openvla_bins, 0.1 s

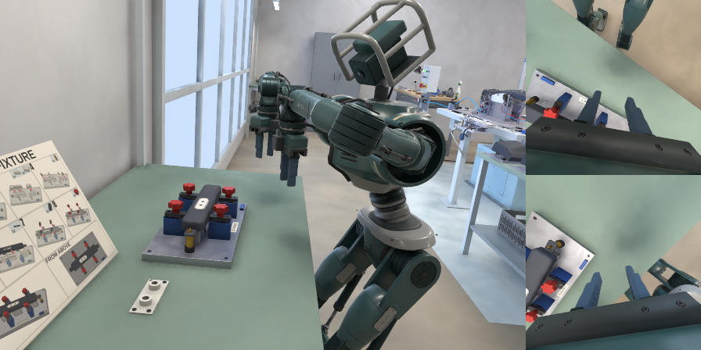R 6 -71 1346, -7 96 28, 66 -16 73, 43. L 65 9 1085, -7 96 28, 30 28 -91, 44. Base. Camera 482, 7 -96 -28

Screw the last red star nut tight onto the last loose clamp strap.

done
